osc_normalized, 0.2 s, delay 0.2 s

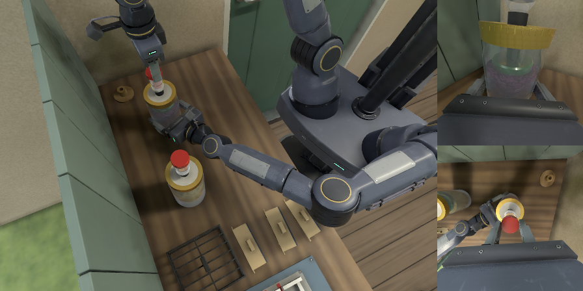R 455 -426 257, 0 0 -100, -28 -96 0, 39. L 456 -432 71, 8 -98 -19, -100 -8 0, 91. Base. Camera 662 9 764, -32 -31 -90, -72 70 1

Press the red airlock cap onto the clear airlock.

[0.000, 0.000, 0.000, 0.000, 0.000, 0.000, 0.03, 0.000, 0.000, 0.000, 0.000, 0.000, 0.000, -1.00, 0.000, 0.000, 0.000]
